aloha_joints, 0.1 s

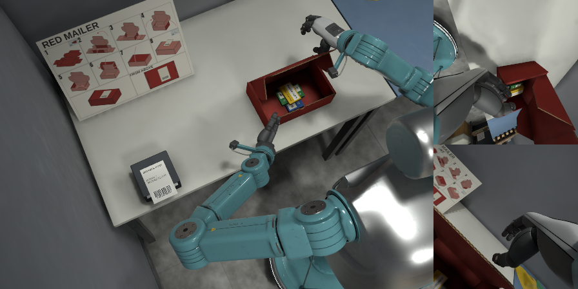R joints 55 9 -42 115 5 -98 39, 550 -41 1054, 34 4 -94, 93 13 34, 45, tips 16 17 124, 21 77 126, 5 76 125. L joints 43 63 -81 126 -6 -21 -118, 431 116 894, 67 -73 14, -6 14 99, 14, tips 15 -32 124, 21 -61 125, 4 -61 125. Torso joints 301. Base. Camera 22 500 2122, 31 -14 -94, -42 -91 0
[0.753, 1.097, -1.414, 2.194, -0.098, -0.360, -2.062, 0.15, 0.015, -0.032, 0.124, 0.021, -0.061, 0.125, 0.004, -0.061, 0.125, 0.964, 0.155, -0.735, 2.009, 0.090, -1.708, 0.686, 0.46, 0.016, 0.017, 0.124, 0.021, 0.077, 0.126, 0.005, 0.076, 0.125, 0.301, 0.000, 0.000, 0.000]

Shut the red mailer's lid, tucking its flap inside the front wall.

[0.830, 1.097, -1.489, 2.188, -0.107, -0.383, -2.188, 0.15, 0.015, -0.032, 0.124, 0.021, -0.061, 0.125, 0.004, -0.061, 0.125, 0.978, 0.159, -0.770, 2.018, 0.099, -1.720, 0.723, 0.46, 0.015, 0.017, 0.124, 0.021, 0.077, 0.126, 0.005, 0.076, 0.125, 0.301, 0.000, 0.000, 0.000]
